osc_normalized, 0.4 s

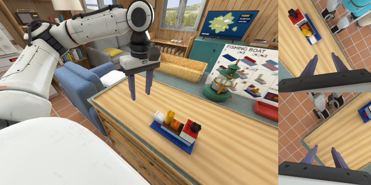R 380 -330 139, 0 0 -100, 73 68 0, 60. L 382 222 165, 0 -1 -100, -91 42 -1, 60. Base. Camera 138 50 432, 61 45 -65, 59 -80 0

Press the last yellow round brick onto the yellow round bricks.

[0.000, 0.000, 0.000, 0.000, 0.000, 0.000, 0.06, -0.010, 0.087, 0.012, 0.000, 0.000, 0.000, 0.06, 0.000, 0.000, 0.000]
